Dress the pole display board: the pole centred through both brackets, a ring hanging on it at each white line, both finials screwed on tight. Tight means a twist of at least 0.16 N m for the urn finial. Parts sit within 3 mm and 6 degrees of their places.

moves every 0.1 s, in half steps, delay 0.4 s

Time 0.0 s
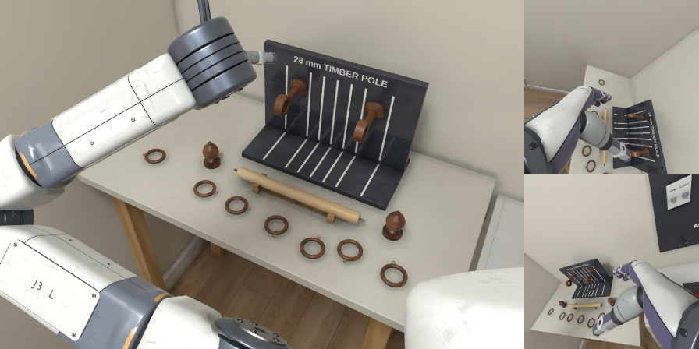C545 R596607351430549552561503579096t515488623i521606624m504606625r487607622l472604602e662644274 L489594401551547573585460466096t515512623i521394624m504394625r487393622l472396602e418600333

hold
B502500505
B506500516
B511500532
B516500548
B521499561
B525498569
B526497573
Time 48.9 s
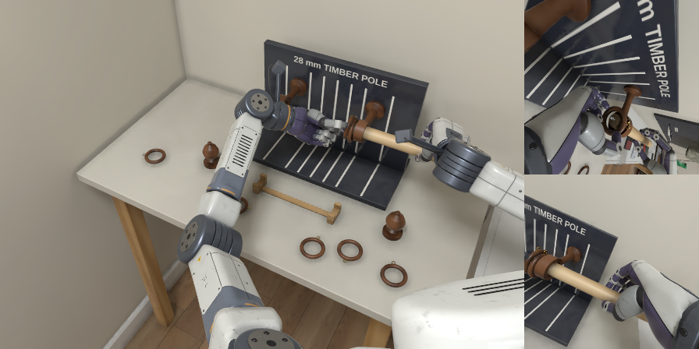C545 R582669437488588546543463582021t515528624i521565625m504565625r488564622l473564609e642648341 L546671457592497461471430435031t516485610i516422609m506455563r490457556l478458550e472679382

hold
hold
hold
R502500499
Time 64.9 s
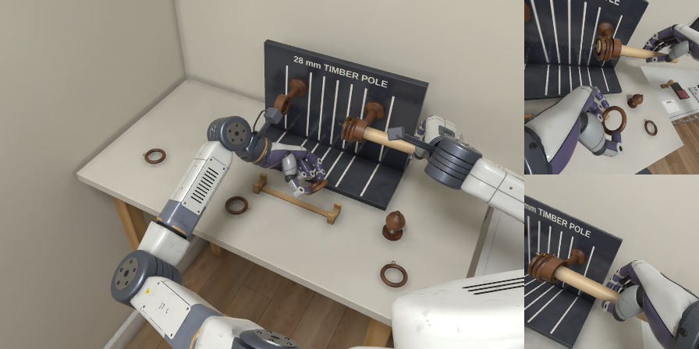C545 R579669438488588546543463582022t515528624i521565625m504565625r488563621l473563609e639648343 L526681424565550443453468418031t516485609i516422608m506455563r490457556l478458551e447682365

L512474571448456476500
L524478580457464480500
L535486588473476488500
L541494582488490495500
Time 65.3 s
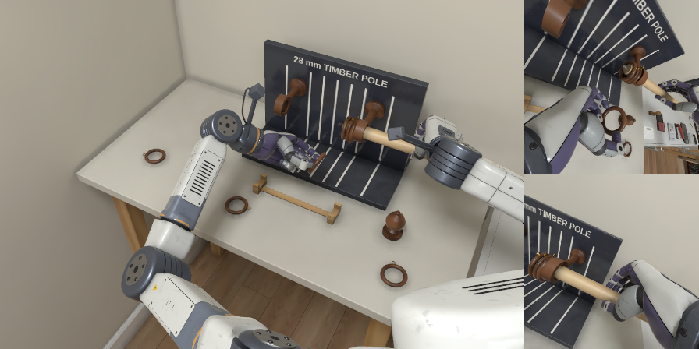C545 R579669438488588546543463582022t515528624i521565625m504565625r488563621l473563609e639648343 L527675435584522451468446422031t516485609i516422608m506455562r490457556l478458551e449683367

L538498568
L531500544
L530500525
R497498499 L530500509500500500500
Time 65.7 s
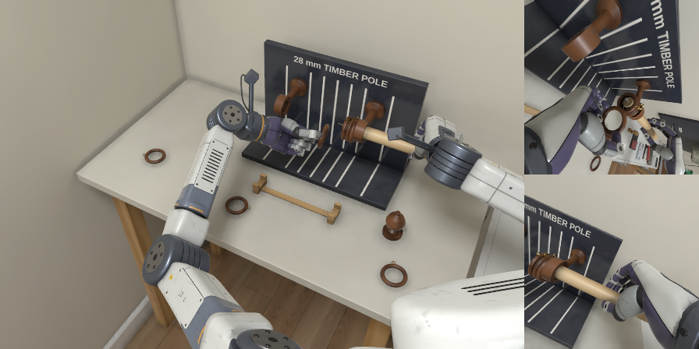C545 R579669438488588546543463582022t515528624i521565625m504565625r488563621l473563609e639648343 L534670454594500467477430433031t516485609i516422608m506455562r490457556l478458551e462681376

R493498504 L528500496498502497500
R490500506 L523502492497504495500
R488500507 L517506490495508491500
R491500505 L512508493496508493500t499494498l500500499
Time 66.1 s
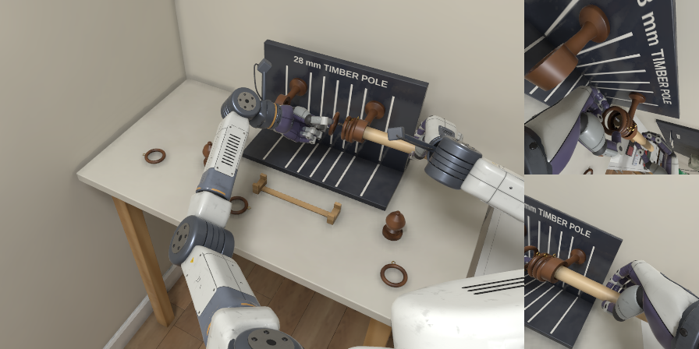C545 R579669438488588546543463582022t515528624i521565625m504565625r488563621l473563609e639648343 L540670460594500467476430433031t516485609i516422608m506455562r490457556l478458551e470678381

L505506497
L502504499
hold
L502502499
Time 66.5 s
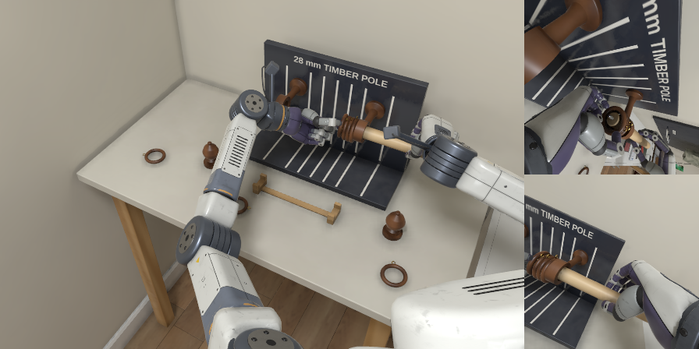C545 R577669439488588546543463582022t515528624i521565625m504565625r487563621l473563609e637648344 L543671458593495463470429436031t516485609i516422608m506455562r490457556l478458551e473679382

hold
Lt500495499
Rt502531488m500492497
Lm500500501r500500501l501500501
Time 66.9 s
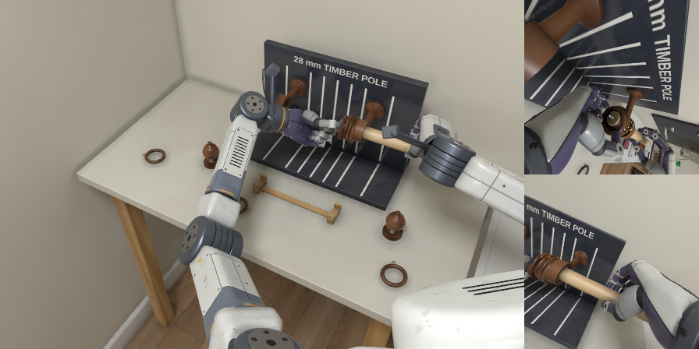C545 R577669439488588546543463582022t515528624i521565625m504565625r487563621l473563609e637648344 L544672458592494462470429436031t516485608i516422608m506455562r490457556l478458550e473679382

L501500502t500498500i500502500
Lt499500500i500501500m500500499r500500499l500500499
L499500503t499502503i499498503m500500499r500500499l500500499
Lt499504506i499495507
L495500503t500508511i499492511m500501503r500501502l500501501
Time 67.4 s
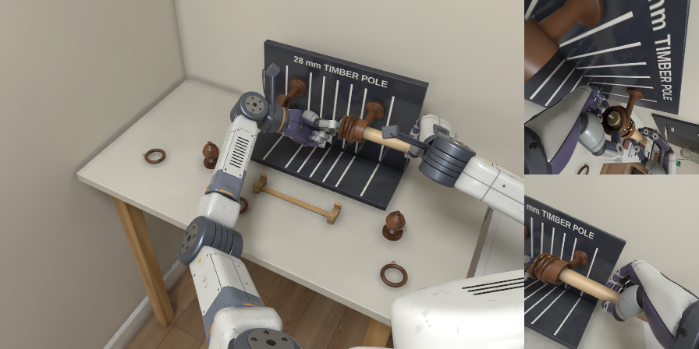C545 R577669439488588546543463582021t515528624i521565625m504565625r487563621l473563609e636648344 L544672458593494462470429436032t516485608i516422608m506455563r490457556l478458551e473679382

L490498506t499507509m500501506r500501503l500501503
L475496505t500503505m500500507r500502507l501502506
L461496496m500500506r500502506l501501504
L447500470501502502500m500500506r500501502e447508475
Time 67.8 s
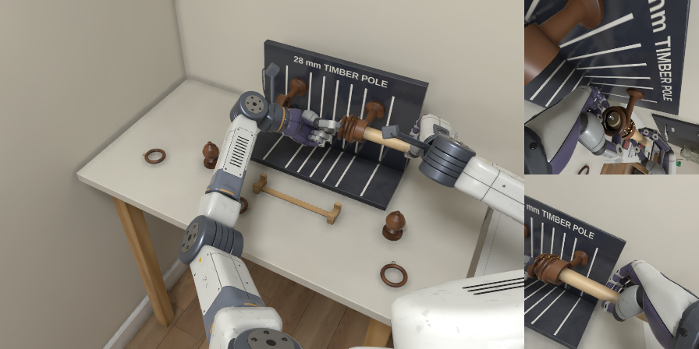C545 R577669439488588546543463582021t515528624i521565625m504565625r487563621l473563609e636648344 L543672459592495462470429436039t515490615i515416616m506455563r490457556l478459550e473679382

L434504431504502503500r500500502l500500502
L429510418510504515500r500500502
L426514433521508530500m500500501r500500504
L429516462531514544500r500500502l500500502
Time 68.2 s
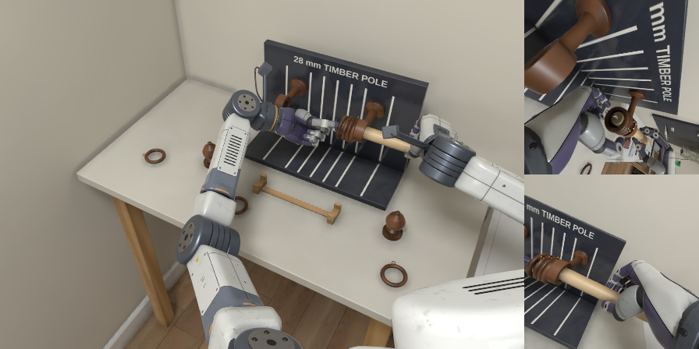C545 R577669439488588546543463582021t515528624i521565625m504565625r487563621l473563609e637648344 L537671457592495462470429436043t515493620i515413620m506456571r491460562l479460556e469679380

Rt501530489 L430522482538516552500r500500502
L432522489541518557500
L430524489542518559500l501500501
L430524486542516559500
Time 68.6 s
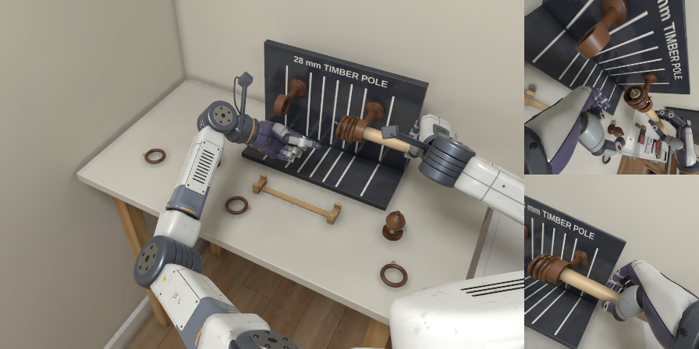C545 R577669439488588546543463582021t515528624i521565625m504565625r487563621l473563609e637648344 L522675444590516459479434428043t515493620i515413620m506456574r491460565l478461558e452679371

L432526485542516559500
L435526486542516559500
L435528486543516561500
L434532484542516559500
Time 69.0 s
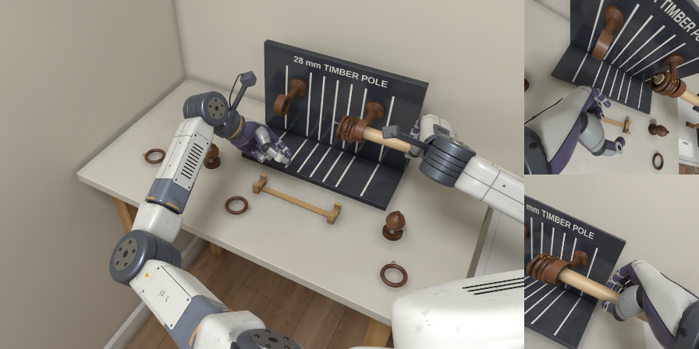C545 R577669439488588546543463582022t514528624i521565625m504565625r487563621l473563609e637648344 L509680443573555459491449415043t515493620i515413620m506456574r491460566l479461559e446673369

L433536482542516559500
L438554484537516555500
L451578486532514546500
L467590491522508531500
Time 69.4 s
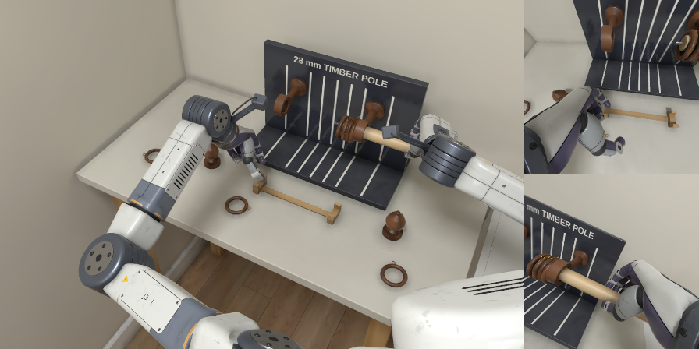C545 R577669439488588546543463582022t514528624i521565625m504565625r487563621l473563609e637648344 L495687441539588475497474403043t515493620i515413620m506456574r491460566l479461559e436667362

L485582494510504515500
L496560500
L500536500
L500518500
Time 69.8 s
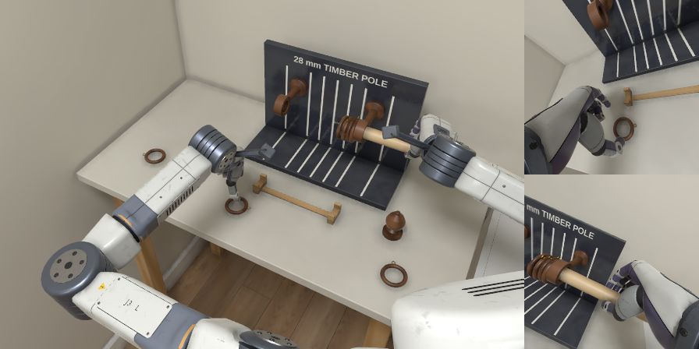C545 R577669439488588546543463582022t515528624i521565625m504565625r487563621l473563609e636648344 L481702438503600498492498400043t515493620i515413620m506456574r491460566l479461559e426659350

hold
hold
hold
L499508498t500498497i500504494
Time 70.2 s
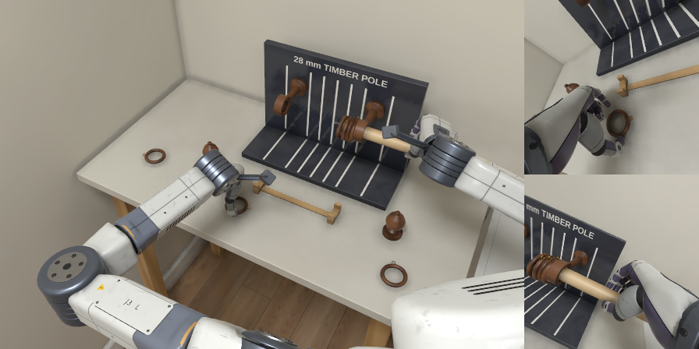C545 R577669439488588546543463582022t514528624i521565625m504565625r487563621l473563609e636648344 L481711438501600499492499400043t515493620i515413620m506456574r491460566l479461559e425660350

L501516497t500495492i500505492
Rt501530488i499487496m501492497r501496499 L501518497i500504492
L500514500t500496493i501504493
L500510500t501497496i501501499
L499508498t501494499i501506499m500500499r499500499l500500499
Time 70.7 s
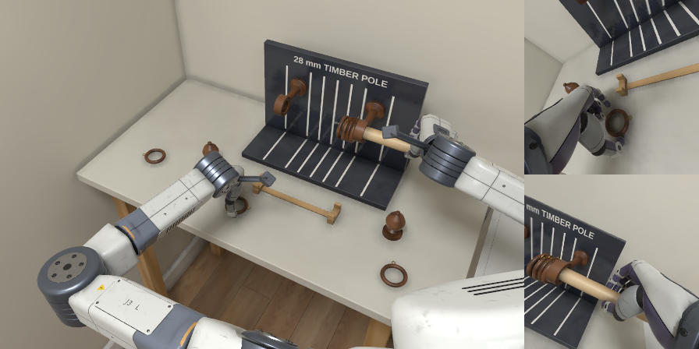C545 R577669439488588546543463582022t514528624i521565625m504565625r487563621l473563609e636648344 L481712438501600499492499400040t515491618i515417617m506456574r491460566l479461559e425660349

Rt502531488i500486496m500491497 L500506500t501498497i500501498m500500501r499500500l500501500
Lt500497501i500504499m500500499r500500499
L500498500m500500498r500500498l500500499
L500490500t500496500i501505498m500500497r500500497l500499498
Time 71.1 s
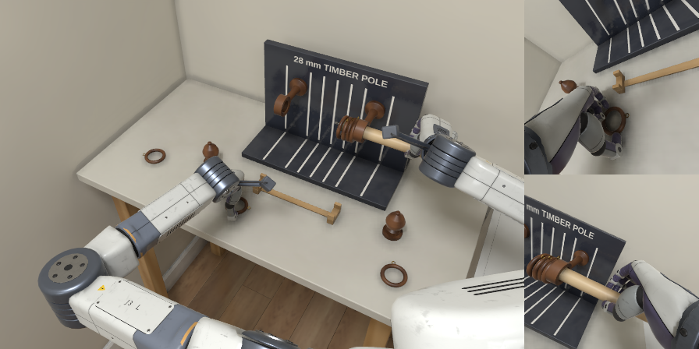C545 R577669439488588546543463582022t514528624i520565625m504565625r488564622l472563609e636648344 L481715438501600499492499400033t515486610i516421609m506456574r491460566l479461559e425661349

Rt501529489 L500478500m500500497
L500466500r500499498l500499498
L500456500t500494498m500500498r500499498
L500458500i500505499m500500498r500499498l500500498
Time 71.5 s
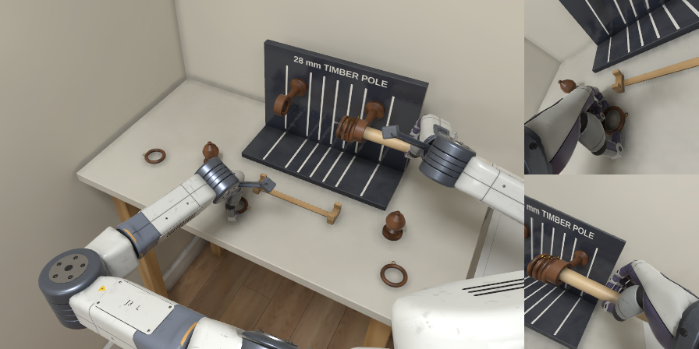C545 R577669439488588546543463582021t515528624i521565625m504565625r488564622l472563609e636648344 L481715438501600499492499400031t515485610i516422609m506456572r490460565l479461558e425661349

L500472500t501493498m500500497r500500497l500500498
Rt501528490i499487496m501492497 L500488500t501492498i501507499m500500497l501499498
Lt500493498i501506498m500500497r500499497l501499498
Lt500494498m500500497r500499497l501499498
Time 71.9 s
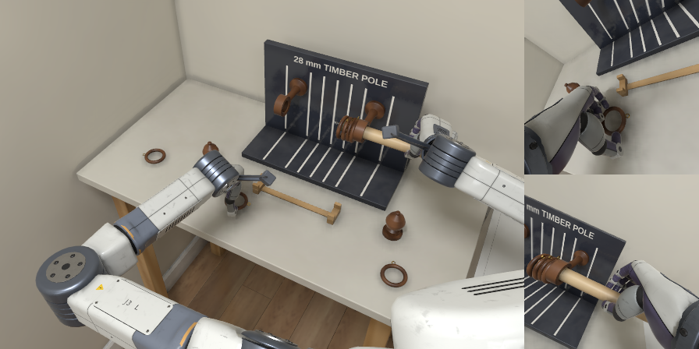C545 R577669439488588546543463582022t514528624i521565625m504565625r488564622l472563609e636648344 L481708438501600499492499400031t515485609i516422608m506456570r490459562l478460556e425659349

Li501506499l500499498
L498492501498498497500m500499498r500499498l500499498
L498478501493496488500t500495499i501505499
L499456503484492475500m500499499e500488504
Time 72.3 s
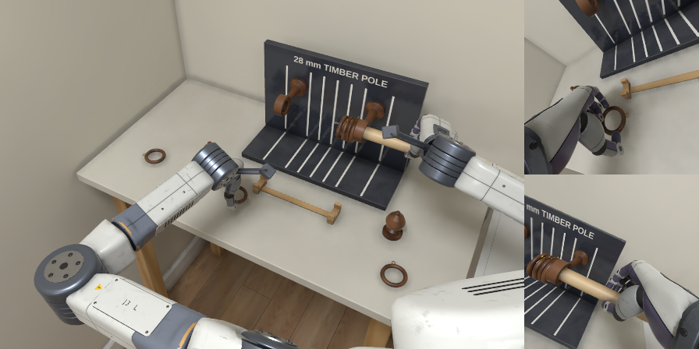C545 R577669439488588546543463582022t514528624i520565625m504565625r488564622l472563609e636648344 L481705438501600499492499400031t516485609i516422608m506456566r490459559l479459554e425659349

L504436507470486459500
L519426510464482447500i500505499
L544430512459482438500
L565440514456482437500
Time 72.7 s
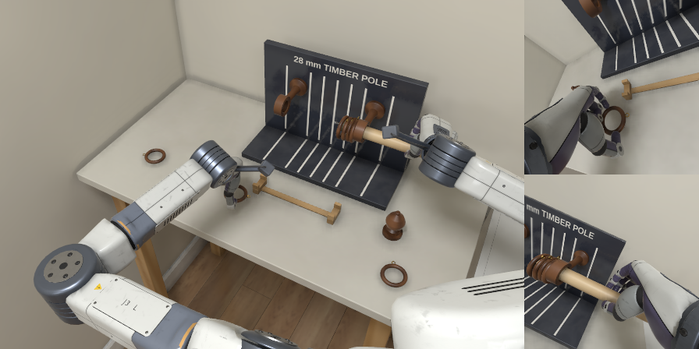C545 R577669439488588546543463582022t514528624i520565625m504565625r488564622l472563609e636648344 L481703438506600496493497400031t516485608i516422608m506455563r490457557l478458551e425657350

L582452516456482437500
L592458518456482437500
L597462517456480437500
L596464516456480437500
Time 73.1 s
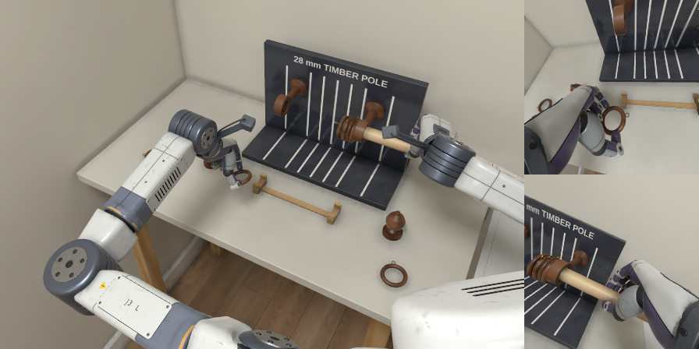C545 R577669439488588546543463582022t514528624i520565625m504565625r488564622l472563609e636648344 L486690439538590478500476403032t516485608i516422608m506455563r490457557l478458551e429661354

L597466515458480436500
L595470527462482443500
L595474548468486454500
L583482566478490469500
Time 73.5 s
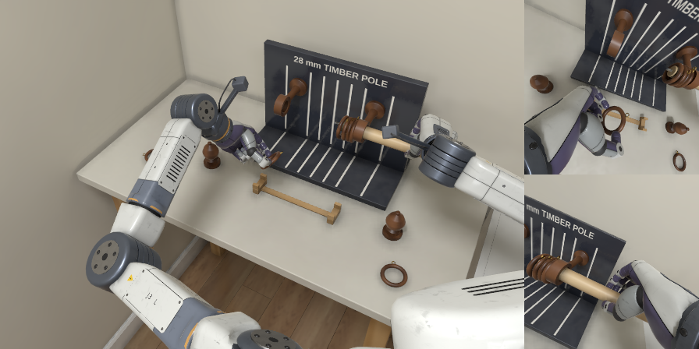C545 R577669439488588546543463582022t514528624i520565625m504565625r488564622l472563609e636648344 L507678442577551461494446416032t516485608i516422608m506455563r490457557l478458551e443672367

L563492572489494483500
L546498566
R497498502 L537498555
R495498503 L532500533
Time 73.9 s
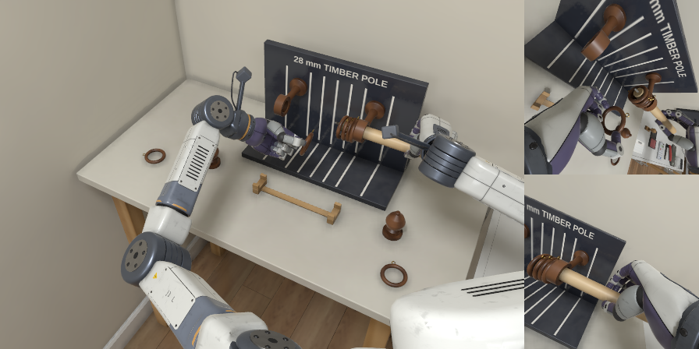C545 R577669439488588546543463582022t514528624i520565625m504565625r488564622l472563609e636648344 L527671448592510463479431431032t516485608i516422608m506455563r490457557l478458551e457678375

R490498506 L528502510502500499500
R490500506 L524504494500504496500
R490500503 L519506489495510491500
R495500503 L512506493495510491500
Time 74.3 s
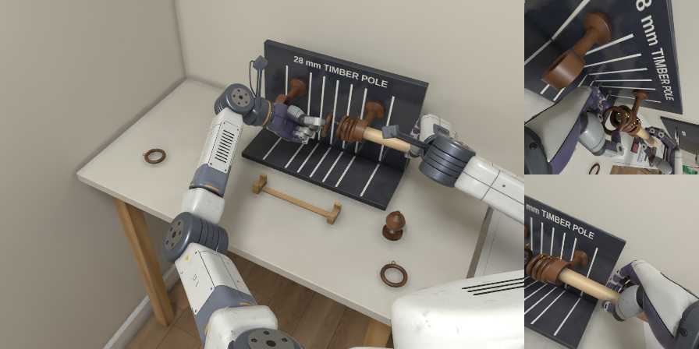C545 R577669440488588546543463582022t514528624i520565625m504565625r488564622l472563609e636648344 L536670461593504464477430433032t516485608i516422608m506455563r490457557l478458551e470674383

L508506498
L502506499
hold
hold
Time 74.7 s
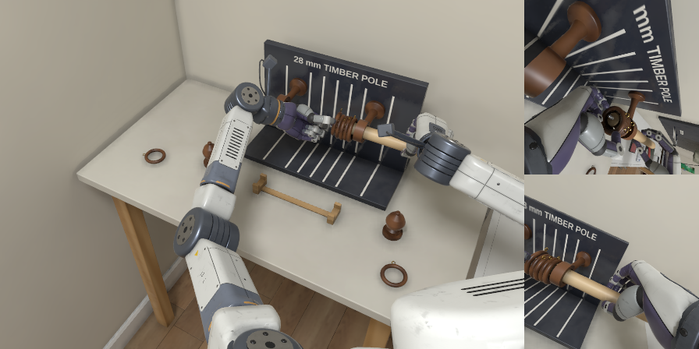C545 R575669440488588546543463582022t514528624i520565625m504565625r488564622l472563609e634648345 L540670460592501461473430434032t516485608i516422608m506455563r490457557l478458551e472675383

hold
hold
L498500501t500498500i501502500
Lt499500500i500501500
